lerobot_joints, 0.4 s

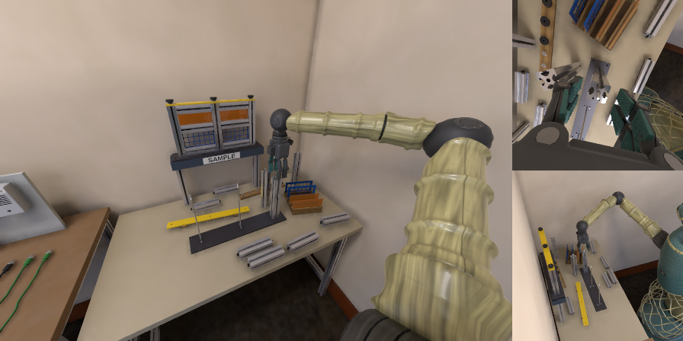R joints 146 66 40 107 109 87 -53, 654 -475 285, 0 0 -100, -99 12 0, 60. Torso joints 555. Base. Head -31 30. Camera 128 -48 678, 74 -44 -50, -51 -86 0
{"j1.pos": 145.7, "j2.pos": 66.3, "j3.pos": 39.7, "j4.pos": 106.5, "j5.pos": 109.5, "j6.pos": 87.3, "j7.pos": -52.9, "grip.pos": 54, "t1.pos": 554.6, "forward.pos": 0.0, "left.pos": 0.0, "turn_left.pos": 0.0, "pan.pos": -30.9, "tilt.pos": 30.0}

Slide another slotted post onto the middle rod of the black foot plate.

{"j1.pos": 141.7, "j2.pos": 61.5, "j3.pos": 42.3, "j4.pos": 99.4, "j5.pos": 111.7, "j6.pos": 87.0, "j7.pos": -69.9, "grip.pos": 56, "t1.pos": 554.5, "forward.pos": 0.0, "left.pos": 0.0, "turn_left.pos": 0.0, "pan.pos": -30.9, "tilt.pos": 30.0}
